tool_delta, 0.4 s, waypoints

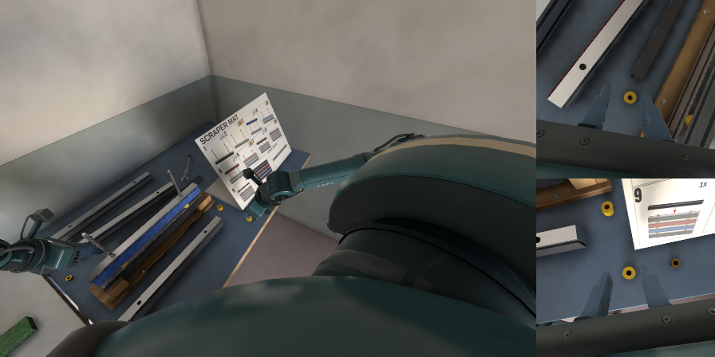R -63 541 384, -44 86 25, 49 0 87, 38. L -500 532 246, 12 86 50, 97 0 -23, 38. Base. Camera 605, 0 71 70, 100 0 0

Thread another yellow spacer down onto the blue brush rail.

R500500500 L498500506500500500500
